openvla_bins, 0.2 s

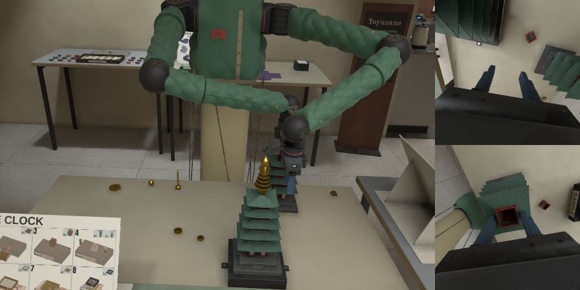R 262 40 1439, -3 90 44, -6 44 -90, 54. L 238 136 1212, -3 90 44, 6 -44 90, 52. Base. Camera 889, 3 -90 -44

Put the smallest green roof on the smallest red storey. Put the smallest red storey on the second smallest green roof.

127 112 119 128 128 128 125 128 128 128 128 128 128 121 128 128 128
